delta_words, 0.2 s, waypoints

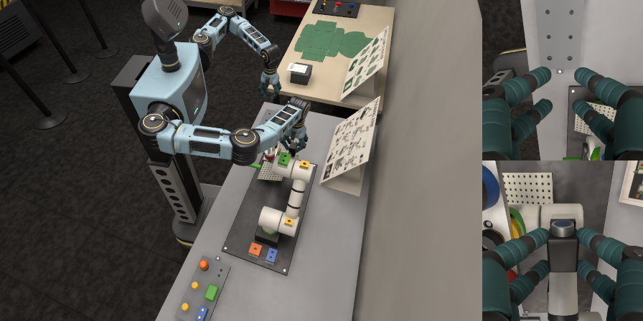R 173 909 756, 0 100 0, 93 -1 -36, 24, tips 18 -20 130, 19 20 131, -19 20 130, -19 -20 131. L 90 882 1071, 1 100 0, 93 0 -37, 21, tips 18 19 131, 19 -18 131, -19 -18 131, -19 18 131. Base. Camera 1896, -5 80 60, 100 6 0

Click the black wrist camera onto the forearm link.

R left 1 down 4 tipaway 0 close 15t500523490i500464480m500465481r500535480 L tipaway 0 open 1t500500500i500500500m500500500r500498500
